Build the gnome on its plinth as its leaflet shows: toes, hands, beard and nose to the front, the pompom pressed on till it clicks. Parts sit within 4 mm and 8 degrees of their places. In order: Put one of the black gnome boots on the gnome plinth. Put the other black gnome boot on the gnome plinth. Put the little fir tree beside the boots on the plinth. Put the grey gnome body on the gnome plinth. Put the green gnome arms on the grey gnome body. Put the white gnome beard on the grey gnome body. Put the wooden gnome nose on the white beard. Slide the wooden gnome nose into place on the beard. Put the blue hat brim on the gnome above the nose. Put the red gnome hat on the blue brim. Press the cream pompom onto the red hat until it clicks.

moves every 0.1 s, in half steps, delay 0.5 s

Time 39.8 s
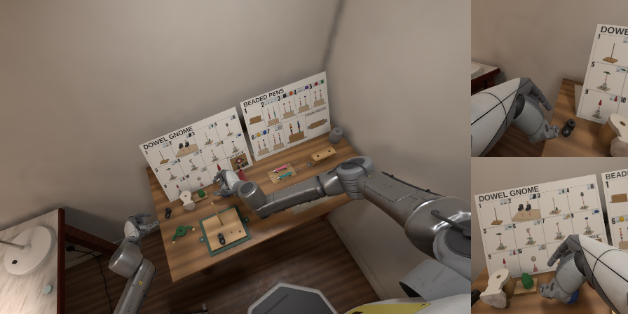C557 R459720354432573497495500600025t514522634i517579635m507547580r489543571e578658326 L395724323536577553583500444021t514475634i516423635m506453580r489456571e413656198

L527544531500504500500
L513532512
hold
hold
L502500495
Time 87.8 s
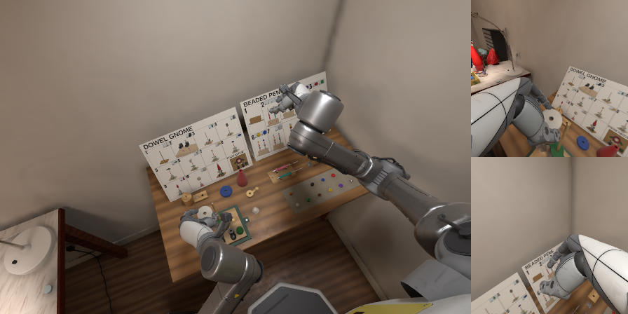C557 R521632381442574533551501586017t515527634i516574635m507547580r489544572e594658325 L461668307511576564599500484028t513482634i516424635m507452567r489453560e446679205

L504504521t501488498
L508508543501500497500t501488498
L509514554t501488498
L510520551t501488499e509490549
L507524530500500500500t501488499
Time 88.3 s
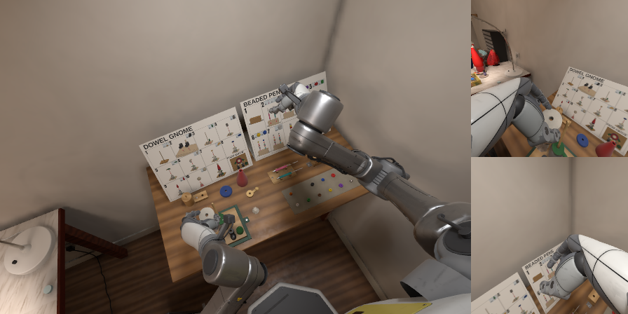C557 R520632381442574533551501586017t515527634i516574635m507547580r489544572e594658325 L463667306511577563599500483028t513482634i516424635m507452567r489453560e447679205

L502524508t501488499
L499526494t501487498
L499532494
L500552496e502504490
L501572497e503506483
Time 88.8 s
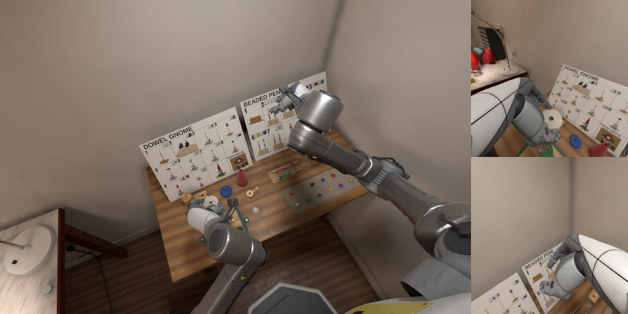C557 R521632382442574533551501586017t515527634i516574635m507547580r489544572e594658325 L465670318512577563599499483028t513482634i516424635m507452567r489453560e449678213

L501586497e507508478
L500592496e508506480
L500594496t501488498e510506484
L500590496e511506490
L500574496e510504497
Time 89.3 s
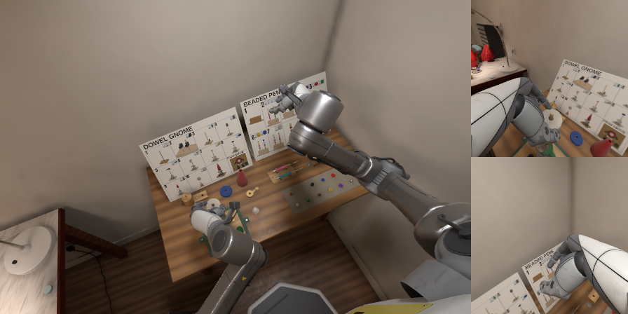C557 R521632381442574533551501586017t515527634i516574635m507547580r489544572e594658325 L465679318512577563599499483028t513482634i516424635m507452567r489453560e450679210

L500556496e509502504
L500540496e507502510
L498526496
L498512496
L500504496
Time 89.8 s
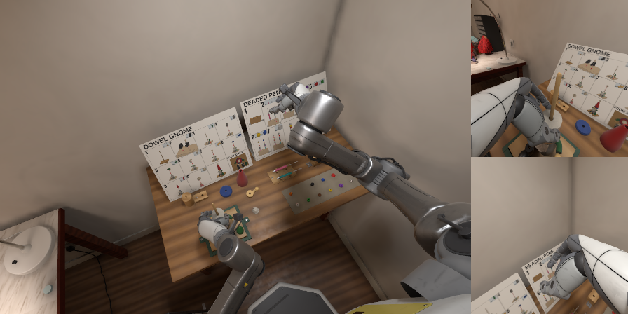C557 R521632381442574533551501586017t515527634i516574635m507547580r489544572e594658325 L465705318511577563599499483028t513482634i516424635m507452567r489453560e451681201

hold
hold
hold
L499500498t500494499i500506499
L499498498t500499500i500501500
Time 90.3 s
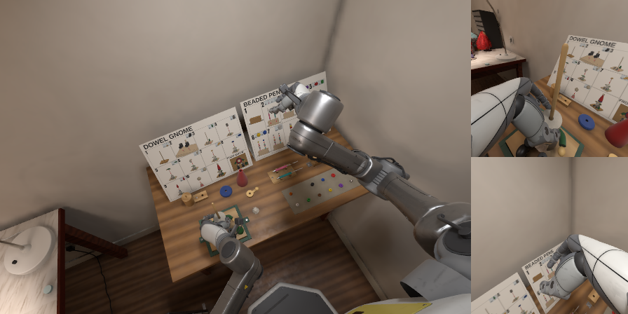C557 R521632381442574533551501586017t515527634i516574635m507547580r489544572e594658325 L465712318512577563599499483028t513482634i516424636m507452567r489453560e452682199

Lt500501500i500499500
hold
Lt500501500i500499500
Lt500501500i500499500
Lt499505500i500495500m500500501
L500496496t499507500i500489500m500501506r500502505
L499480489t499505500i500491500m500502508
L498460479t500501500m500502508r500501506
L502450456t500498500m500500506r500501506e495498489
L512454440500498500500m500499505r500501505e499500480
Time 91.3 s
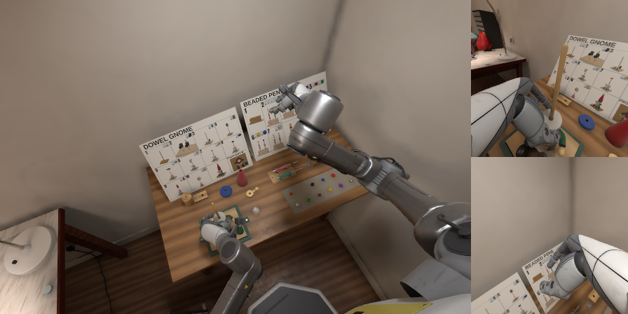C557 R521632381442574533551501586017t515527634i516574635m507547580r489544572e594658325 L465712318512577563599499483032t513484634i516421636m507452567r489453560e452682199

L546474463t500498500r500502504e530510505
L581496501500496500500r500501502e563516544
L597512531501494502500e579514570
L592522547501494502500e577508580
L569536561500494500500e565500583
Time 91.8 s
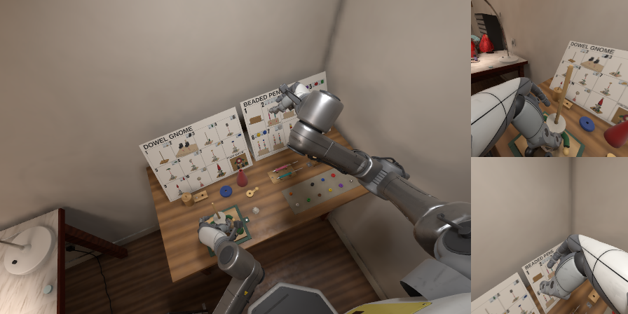C557 R521632382442574533551501586017t515527634i516574635m507547580r489544572e594658325 L465704312512577563599499483040t512488634i516412636m507454578r489455568e451682196

L547546570e555490584
L529550575502496499500e545484583
L521550572e538480582
L516540557500498500500e519478576
L510528537e502476566
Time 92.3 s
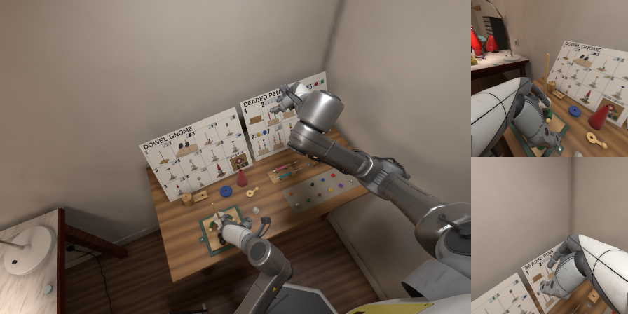C557 R521632382442574533551501586017t515527634i516574635m507547580r489544572e594658325 L486705317508577564599500487039t512487634i516411636m507453580r489457571e465685203

L502514517e498482544
L499504503e502488526
hold
hold
L501512511i500501500e502486535
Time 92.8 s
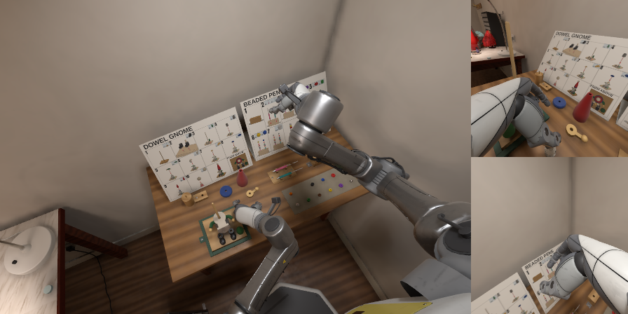C557 R521632382442574533551501586017t515527634i516574635m507547580r489544572e594658325 L493717335506577564600500491039t512487634i516411636m507453580r489457571e475682221

L501528529t501497500i500504500e497476555
L502544544e498464575
L502554553i500505500e508456586
L501556551t500498500i500504500e520452587
L501554542t500498500e530454577
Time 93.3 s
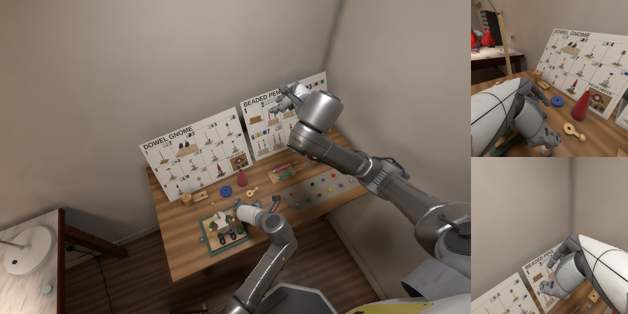C557 R521632381442574533551501586017t515527634i516574635m507547580r489544572e594658325 L493719337506577564600500491039t512487634i516412636m507453580r489457571e474680224

L500544527t500498500e533462560
L497532513t501497500e531470543
L499516503t500498500i500504499e525480527
L496504497t500494499i500508498m500500497r500500498e520488517
Lt500499500i500499500m499500500r500500501
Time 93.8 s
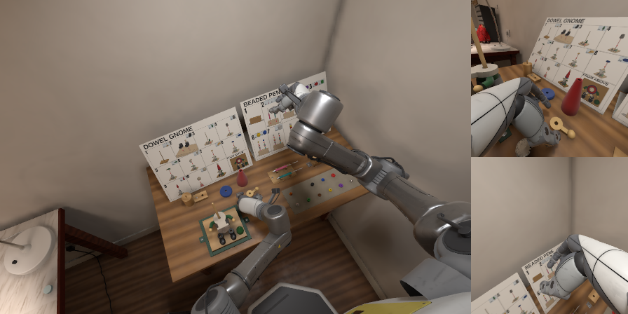C557 R521632382442574533551501586017t515527634i516574635m507547580r489544572e594658325 L494732350506576564600500491033t513484634i516418636m507453580r489457571e473673240

Lm500500501r500500501
Lm500500502r500500501
hold
L502498495
hold
